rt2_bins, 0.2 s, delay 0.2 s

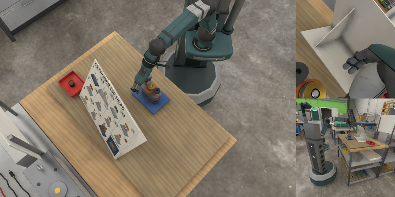R 504 -382 974, -1 0 -100, 74 -67 -1, 75, tips 16 -1 124, 21 89 125, 4 89 125. Base. Camera 1072 -354 2137, -39 0 -92, -3 100 1

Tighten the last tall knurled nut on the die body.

0 120 118 128 129 128 124 81 126 130 128 128 128 128 128 128 128 128 128 128
